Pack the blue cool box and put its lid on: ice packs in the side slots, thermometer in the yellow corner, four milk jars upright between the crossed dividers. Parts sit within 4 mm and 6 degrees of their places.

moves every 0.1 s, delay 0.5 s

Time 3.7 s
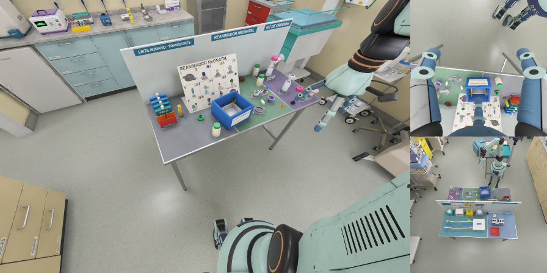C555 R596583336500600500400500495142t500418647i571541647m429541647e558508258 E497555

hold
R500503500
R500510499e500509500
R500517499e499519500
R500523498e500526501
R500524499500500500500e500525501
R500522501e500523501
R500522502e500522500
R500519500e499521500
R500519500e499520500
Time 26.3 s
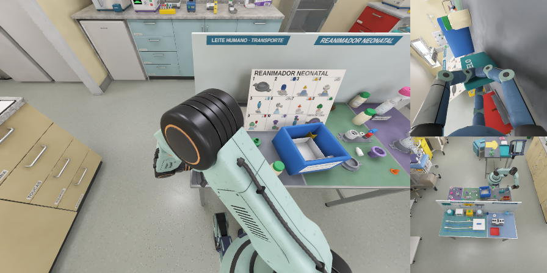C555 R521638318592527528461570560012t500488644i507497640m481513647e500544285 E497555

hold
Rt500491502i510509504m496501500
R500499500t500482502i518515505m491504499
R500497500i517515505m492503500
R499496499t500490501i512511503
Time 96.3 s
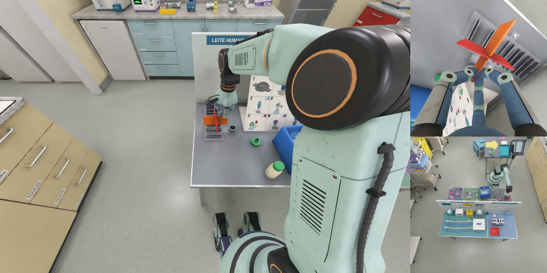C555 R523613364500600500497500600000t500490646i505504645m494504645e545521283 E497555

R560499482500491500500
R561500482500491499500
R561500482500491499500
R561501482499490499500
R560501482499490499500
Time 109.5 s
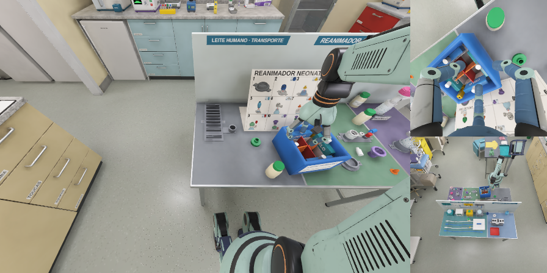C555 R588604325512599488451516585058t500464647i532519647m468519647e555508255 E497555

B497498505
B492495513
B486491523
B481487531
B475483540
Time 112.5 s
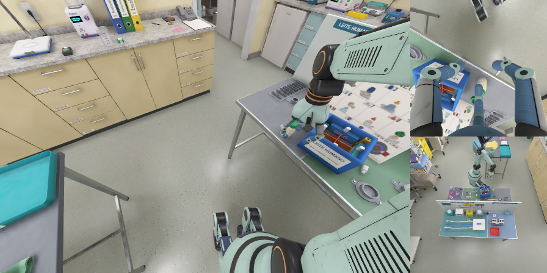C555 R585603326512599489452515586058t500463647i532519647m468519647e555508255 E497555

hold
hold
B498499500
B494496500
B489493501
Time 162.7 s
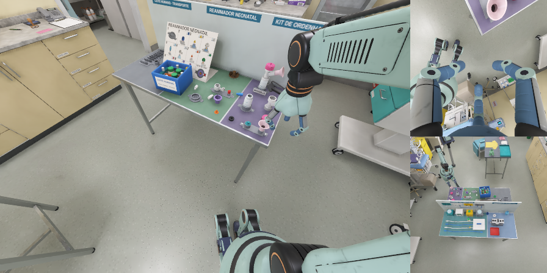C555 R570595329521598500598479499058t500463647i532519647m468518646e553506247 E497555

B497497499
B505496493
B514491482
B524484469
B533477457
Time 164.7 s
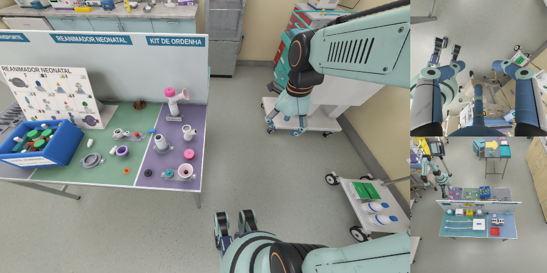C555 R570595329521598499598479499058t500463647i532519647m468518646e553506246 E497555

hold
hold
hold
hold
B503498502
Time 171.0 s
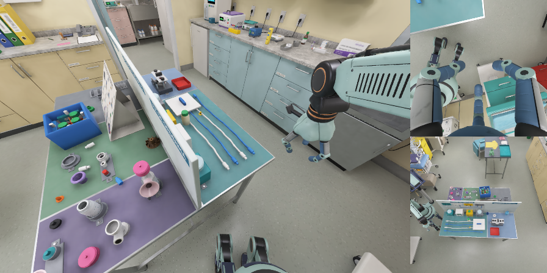C549 R583596318521598497597479486058t500463647i532519647m468518646e554508239 E505550

hold
hold
B501499500
B503496501
B505492502
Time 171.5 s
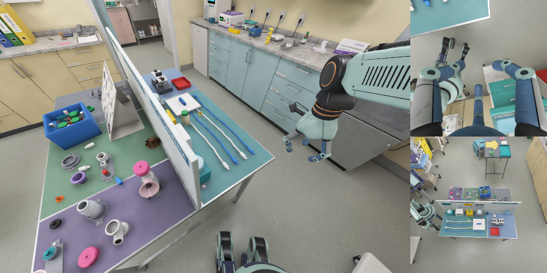C549 R583596318512599493598487484058t500463647i532519647m468518646e555508241 E505550

B507488502
B509485503
B512482503
B514480504
R501500501 B515477505
B516474505
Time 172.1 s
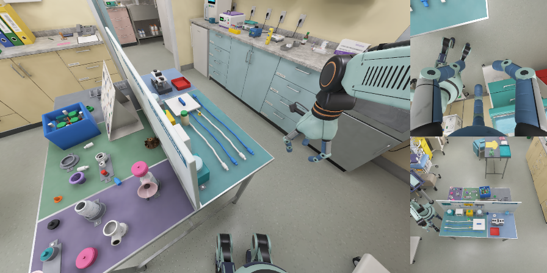C549 R583596318512599493598487484058t500463647i532519647m468518646e555508241 E505550

B518471505
B520470506
B521468507
B522466507
B523464507
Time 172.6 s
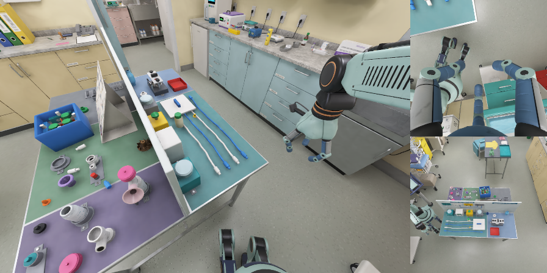C549 R583596318512599493598487484058t500463647i532519647m468518646e555508241 E505550

B525462507
B525462507
B525461508
B525461508
B526461508
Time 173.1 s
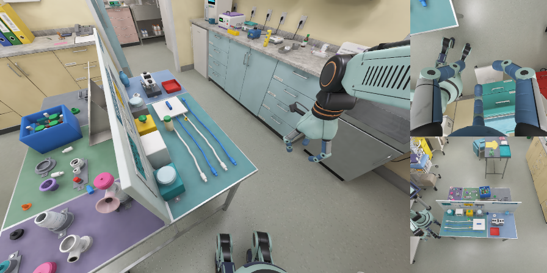C549 R583596318512599493598487484058t500463647i532519647m468518646e555508242 E505550

B526461508
B525462507
B524462507
B524463507
B523464507
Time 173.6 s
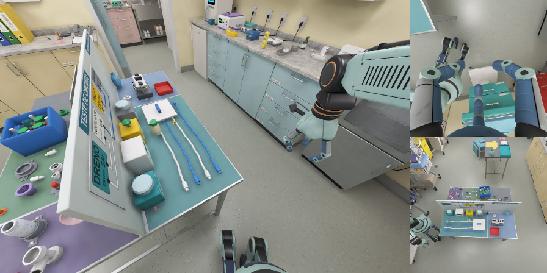C549 R583596318512599493598487484058t500463647i532519647m468518646e555508242 E505550

B522466507
B521468507
B520470506
B518472505
B517474505
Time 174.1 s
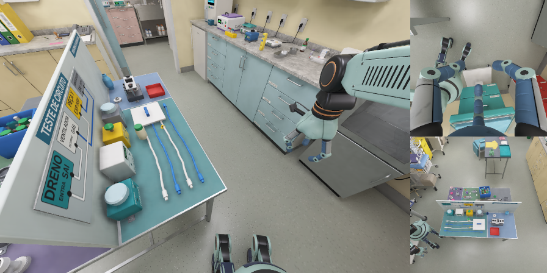C549 R583596318512599493598487484058t500463647i532519647m468518646e555508241 E505550

B515477505
B513480504
B511483503
B509486503
B507489502
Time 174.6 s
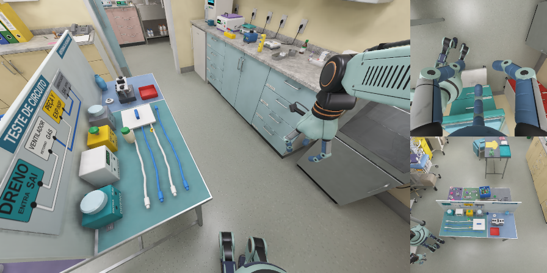C549 R583596318512599493598487484058t500463647i532519647m468518646e555509241 E505550

B505492501
B502496501
hold
hold
hold
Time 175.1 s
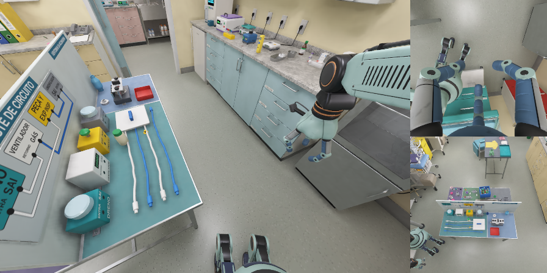C549 R583596318512599493598487484058t500463647i532519647m468518646e555509241 E505550

hold
hold
B502499502
B506497507
B511495513
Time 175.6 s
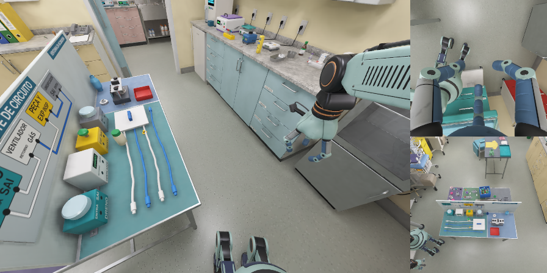C549 R583596318512599493598487484058t500463647i532519647m468518646e555508241 E505550

B516493519
B520491524
B525489530
B530487535
B535485541
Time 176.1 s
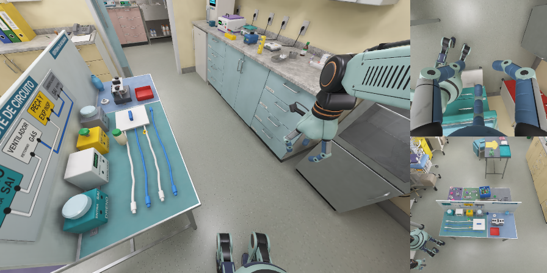C549 R583596318512599493598487484058t500463647i532519647m468518646e555508242 E505550

B539484546
B542482550
B546481554
B550480559
B553478563
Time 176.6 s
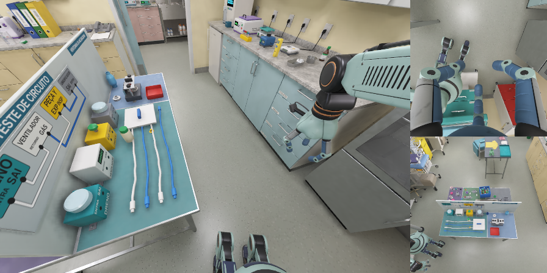C549 R583596318512599493598487484058t500463647i532519647m468518646e554508240 E505550

B557477567
B559476569
B562476571
B565475576
B566474578
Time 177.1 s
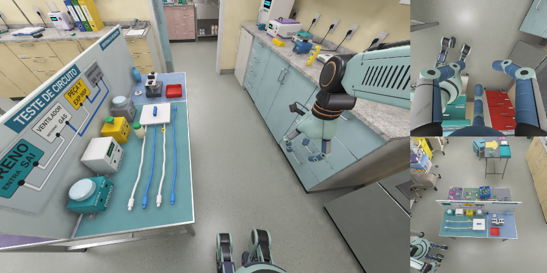C549 R583596318512599493598487484058t500463647i532519647m468518646e555508242 E505550

B568474579
B569474580
B568474580
B570473582
B570473582
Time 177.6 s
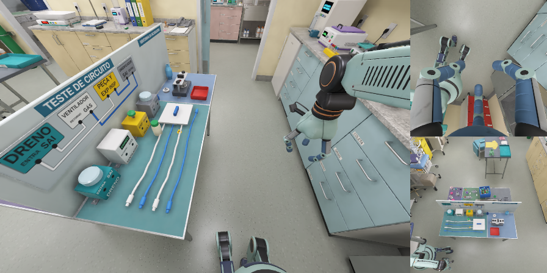C549 R583596318512599493598487484058t500463647i532519647m468518646e555509241 E505550

B570473581
B569473580
B568474579
B565475576
B563475574
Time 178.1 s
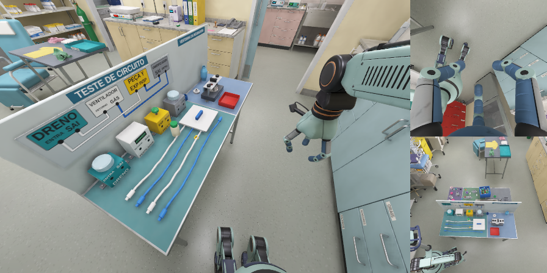C549 R583596318512599493598487484058t500463647i532519647m468518646e555509242 E505550

B562476573
B559477570
B556477565
B552478561
B549480558
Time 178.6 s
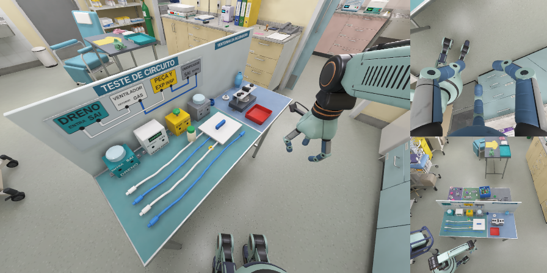C549 R583596318512599493598487484058t500463647i532519647m468518646e555508241 E505550

B546481555
B543482550
B539484546
B534486540
B529487535
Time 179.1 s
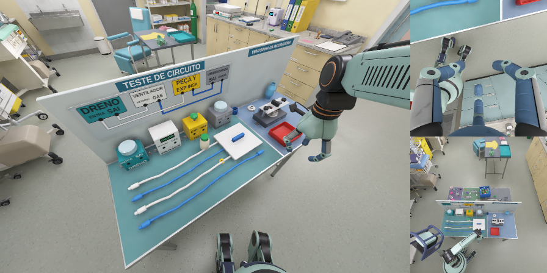C549 R583596318512599493598487484058t500463647i532519647m468518646e553509239 E505550

B524489529
B520491524
B515493518
B510495512
B505498506
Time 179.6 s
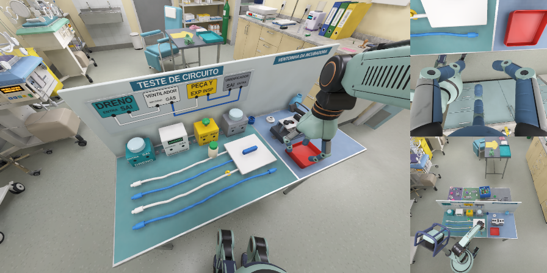C550 R583596318512599493598487484058t500463647i532519647m468518646e555508241 E505550

hold
hold
hold
hold
hold
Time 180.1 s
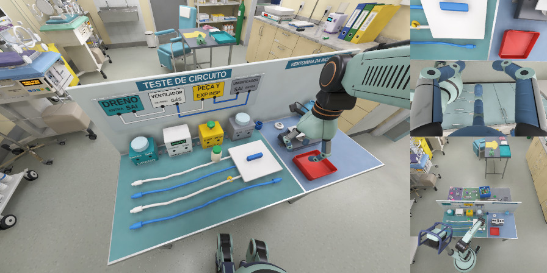C549 R583596318512599493598487484058t500463647i532519647m468518646e555509241 E505550

hold
R490502504499491500500
R479505508498482500500
R468509512496473500500
R460511515495466501500
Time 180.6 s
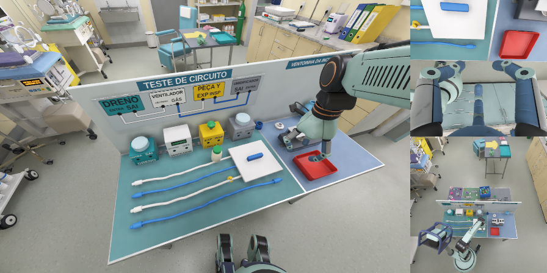C549 R583596318512599493598487484058t500463647i532519647m468518646e555508241 E505550

R456511517495462501500
R454511517494460501500
R454512517494461501500
R455512517494462501500
R455511517493461501500
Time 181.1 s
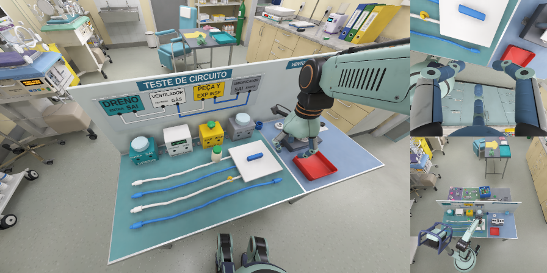C549 R570600323515599493597487523058t500463647i532519647m468518646e555509245 E505550

R455511517493461501500
R454512517492461501500
R455512517492461501500
R458514517492462501500
R462516514493466501500
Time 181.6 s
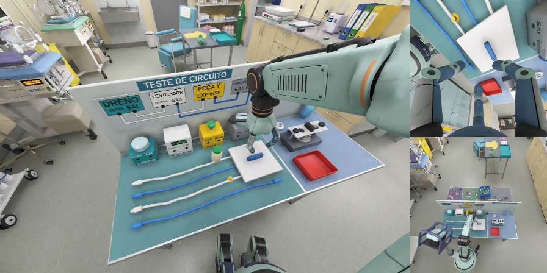C549 R545606332519598494555494583058t500463647i532519647m468518646e551513256 E505550

R471518510494474501500
R483517506496483500500
R493511503499492500500
hold
R500500500500500501500
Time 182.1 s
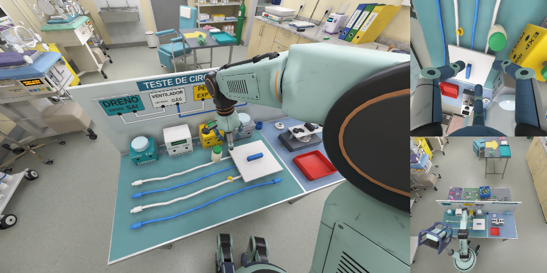C549 R522613340523597494488509599058t500463647i532519647m468518646e542520270 E505550

hold
hold
R494512499
R489524498
R491528498
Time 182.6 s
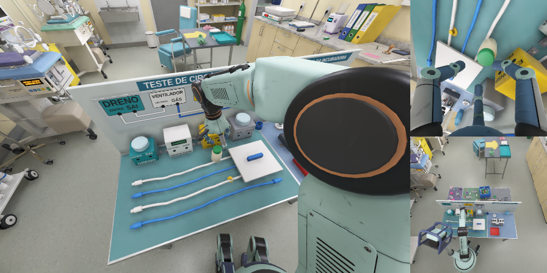C549 R517618342524597494472512595058t500463647i532519647m468518646e539523274 E505550

R497524499
R500514499
R500504500
hold
Rt500506500i495497500m505497500
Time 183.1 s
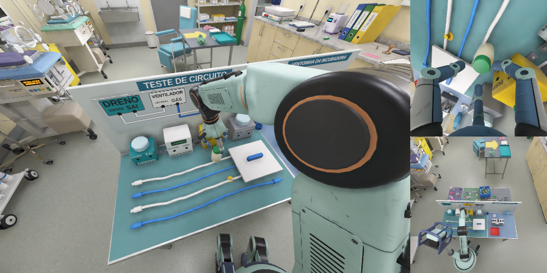C549 R514624341524597494472512595058t500463647i532519647m468518646e537525276 E505550

R500500500t500512500i490494500m510494500
Rt500512500i490494500m510494500
Rt500502499i497498499m502499499
Rt500506498i492495497m508496497
Rt500511495i486492493m514492494
Rt500515494i482490491m517490492
